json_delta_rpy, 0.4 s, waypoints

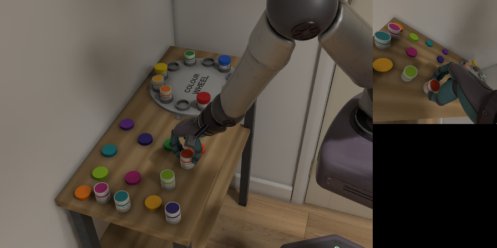R 468 161 51, 0 0 -100, 100 -9 0, 30, tips 15 24 124, 23 70 125, 6 69 125, -10 41 65, -21 39 58. Base. Camera 11 785 848, 44 -60 -66, -83 -56 -4

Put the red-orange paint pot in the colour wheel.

{"arm": {"position": {"x": 39.1, "y": -58.0, "z": 60.0}, "rotation": {"roll": -0.1, "pitch": 0.0, "yaw": -9.0}, "grip": 0.16, "thumb": {"thumb_x": 1.0, "thumb_y": 14.0, "thumb_z": -3.0}, "index": {"index_x": -1.0, "index_y": -8.0, "index_z": -1.0}, "middle": {"middle_x": 0.0, "middle_y": -7.0, "middle_z": -2.0}, "ring": {"ring_x": 0.1, "ring_y": -0.2, "ring_z": -4.0}, "little": {"little_x": 1.0, "little_y": 1.0, "little_z": -3.0}}, "base": {"forward": -0.2, "left": -0.5, "turn_left": 0.0}}
